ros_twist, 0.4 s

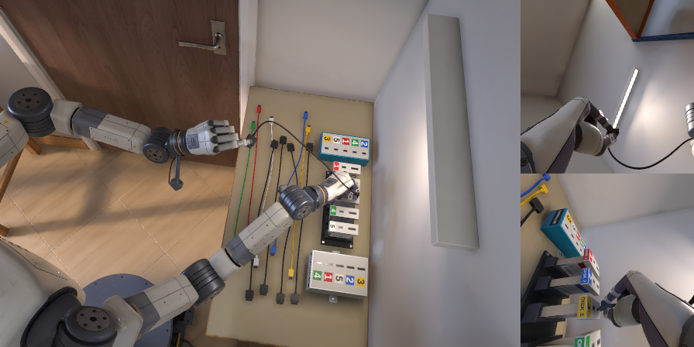R 719 -544 928, 24 -69 -68, 95 2 32, 0, tips 5 41 124, 17 53 126, 6 45 63, -10 43 56, -22 42 51. L 594 -253 1169, 67 -73 -13, 26 39 -88, 0, tips 17 -38 124, 17 -56 126, 7 -45 63, -10 -43 56, -22 -41 51. Base. Camera 207 -480 2000, 37 17 -91, 50 -86 4

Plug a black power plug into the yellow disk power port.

right_twist: {linear: {x: 0.000, y: -0.004, z: -0.011}, angular: {x: 0.00, y: 0.00, z: 0.00}}
right_gripper: {position: 0.000}
right_thumb: {thumb_x: 0.000, thumb_y: 0.000, thumb_z: 0.000}
right_index: {index_x: 0.001, index_y: -0.002, index_z: -0.002}
right_middle: {middle_x: 0.000, middle_y: 0.000, middle_z: 0.000}
right_ring: {ring_x: 0.000, ring_y: 0.000, ring_z: 0.000}
right_little: {little_x: 0.000, little_y: 0.000, little_z: 0.000}
left_twist: {linear: {x: 0.000, y: 0.000, z: 0.000}, angular: {x: 0.00, y: 0.00, z: 0.00}}
left_gripper: {position: 0.000}
left_thumb: {thumb_x: 0.000, thumb_y: 0.000, thumb_z: 0.000}
left_index: {index_x: 0.000, index_y: 0.000, index_z: 0.000}
left_middle: {middle_x: 0.000, middle_y: 0.000, middle_z: 0.000}
left_ring: {ring_x: 0.000, ring_y: 0.000, ring_z: 0.000}
left_little: {little_x: 0.000, little_y: 0.000, little_z: 0.000}
cmd_vel: {linear: {x: 0.000, y: 0.000}, angular: {z: 0.000}}
